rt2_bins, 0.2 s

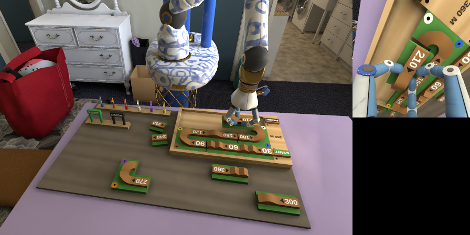R 379 267 73, 0 -1 -100, 100 -3 0, 26, tips 0 -27 133, 15 11 131, -14 11 131. Base. Camera 982 78 594, -76 -5 -65, -7 100 0

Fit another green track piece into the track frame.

0 127 130 124 129 127 122 234 128 128 128 128 128 128 128 128 128 128 128 128
